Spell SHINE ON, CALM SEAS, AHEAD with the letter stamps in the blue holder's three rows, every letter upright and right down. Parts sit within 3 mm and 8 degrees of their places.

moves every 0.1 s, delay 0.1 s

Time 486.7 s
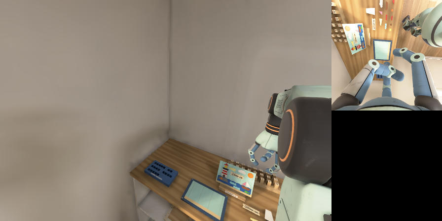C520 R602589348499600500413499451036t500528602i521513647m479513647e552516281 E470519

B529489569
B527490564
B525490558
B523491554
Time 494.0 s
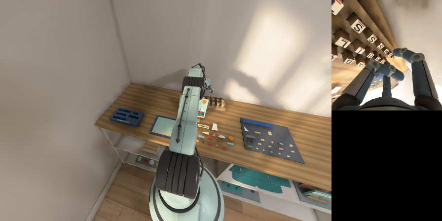C546 R596657462556582511581443514036t500528602i521513647m479513647e537585374 E427546

R500523501
R500518500
R500512500
R500506500
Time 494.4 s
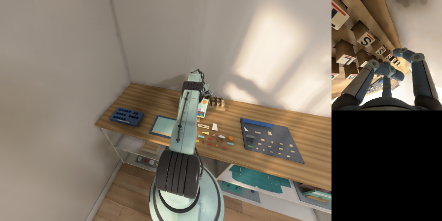C546 R596666462556582511581443514036t500528602i521513647m479513647e538591375 E427546

hold
hold
hold
Ri497498501m503498501
hold
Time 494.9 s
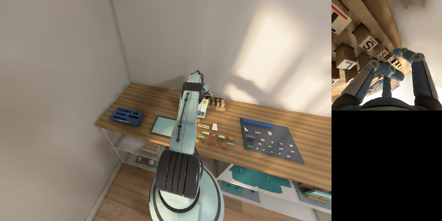C546 R596667462556582511581443514036t500529602i521513647m479513647e538591375 E427546

Ri497498501m503498501
Ri496498501m504498501
Ri496498501m504498501
Ri496498500m504498500
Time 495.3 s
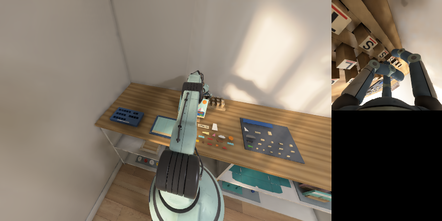C546 R596667462556582511581443514030t500528602i517510649m483510649e538591375 E427546

Ri497498500m504498500
Ri497498500
Rm504498500
Ri496498500m504498500
Ri495497499m505498499
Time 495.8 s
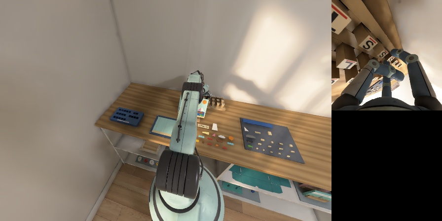C546 R596667462556582511581443514028t500528602i517509650m484509650e538591375 E427546

hold
R500500500
R500495500
R500487500
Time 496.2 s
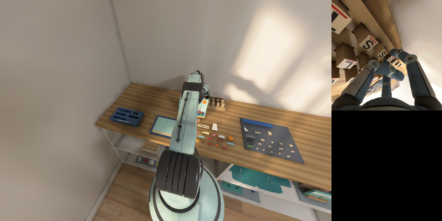C546 R596666462556582511581443514027t500528602i516508650m484508650e538590375 E427546

R500474500500499501500
R499464498
R498454492498496502500
R496448484495494503500
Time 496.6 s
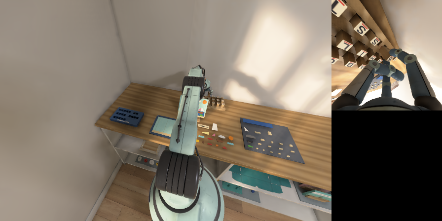C546 R595651460555583512581444518026t500528603i516507650m484508650e537576373 E427546

R492447471492492505500
R488451459490491507500
R486458450489490508500
R484467445488489509500
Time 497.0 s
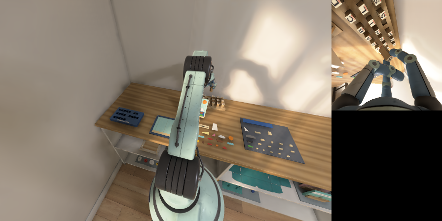C546 R591632447547588509582453533026t500529602i516507650m484508650e536555365 E427546

R483478441487489510500
R482487438486489511500
R482497437487488512500
R482505437487488513500
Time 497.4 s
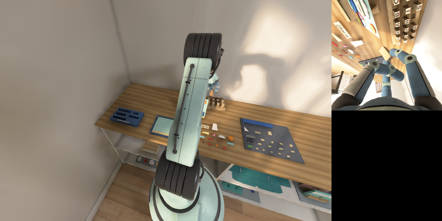C546 R583624421533594500579472554026t500528602i516507650m484508650e532533349 E427546

R483516439487488515500
R482526443487488516500
R476533452488486517500
R467536463489484518500
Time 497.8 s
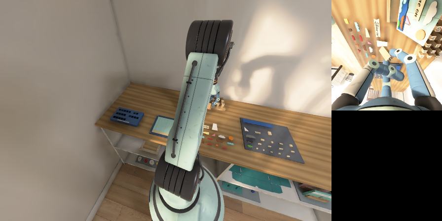C546 R574632395514598487570499571026t500529602i516507650m484508650e532524339 E427546

R453529480492479517500
R441519496496474516500
R436511506500472515500
R435506512502471514500
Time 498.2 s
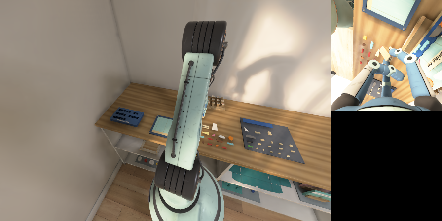C546 R548643388495598480534521592026t500528602i516507650m484508650e527525341 E427546

R435503516504470513500
R434501518506470513500
R435500519507471514500
R435500519508471513500
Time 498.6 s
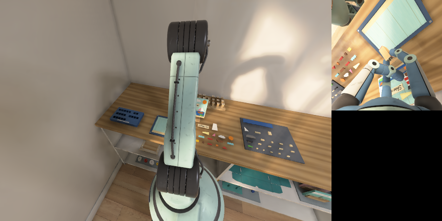C546 R523644394486597482493517598026t500528602i516507650m484508650e519525343 E427546

R436500520509471513500
R436500519510472513500
R435500520511473512500
R435500520511473511500
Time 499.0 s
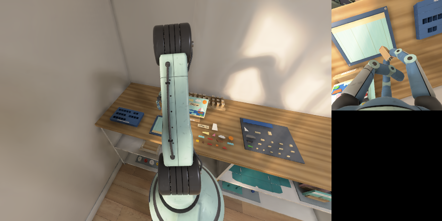C546 R495644402475596487450499587026t500528602i516507650m484508650e509527345 E427546

R435500520511474512500
R435500520512475512500
R436500519512476511500
R435500519513477511500
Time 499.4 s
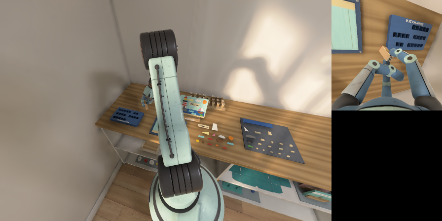C546 R467644411464593491423476560026t500528602i516507650m484508650e499531349 E427546

R435500520513478511500
R436500520513479510500
R437500519514481510500
R439500518514483510500
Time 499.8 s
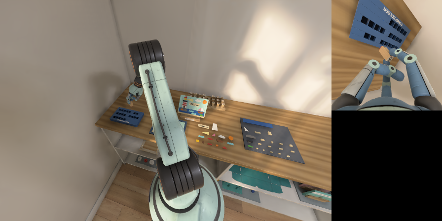C546 R435644420452588495414454522026t500529602i516507650m484508650e486541354 E427546

R447500516512486508500
R458501513509489506500
R470500509507492505500
R482500506504496504500
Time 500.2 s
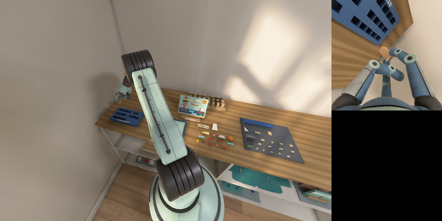C546 R418644425446584497416446501026t500528602i516507650m484508650e480548357 E427546

R493500503502499502500
hold
hold
hold
R500503499500501500500
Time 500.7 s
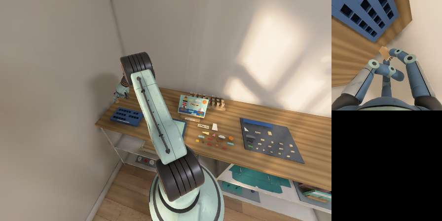C546 R414643426444583498417444497026t500528602i516507650m484508650e479550357 E427546

R500507498499503500500
R500510497498507500500
R500513496497510500500
R500518497498510500500
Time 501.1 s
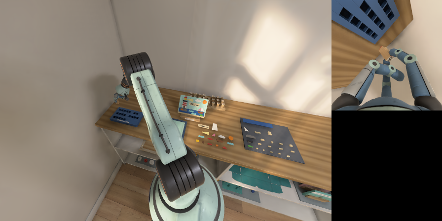C546 R415646425444583500417444503026t500528602i516507650m484508650e478550357 E427546

R500524498498508500500
R500526499
R500524500
R500519500
